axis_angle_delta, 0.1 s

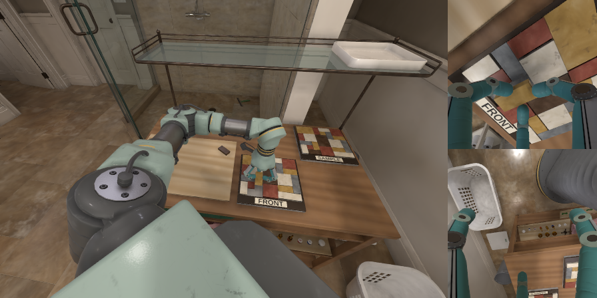R 367 -265 235, 0 0 -100, 0 100 0, 142, tips 0 -82 147, 71 41 147, -71 41 147. L 457 256 52, 0 0 -100, 79 61 0, 31, tips 0 24 132, 21 -11 133, -21 -11 133. Base. Head 47 46. Camera 81 59 623, 47 51 -72, 73 -68 0

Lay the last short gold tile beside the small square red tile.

right position: 0.0 0.0 0.0
left position: 0.1 -0.7 -0.7; rotation: -0.12 -0.07 0.99 1.5; gripper: 1.6; thumb: 0.0 -0.3 -0.1; index: -0.6 0.2 -0.3; middle: 0.6 0.2 -0.3
base: 0.0 0.0 0.0
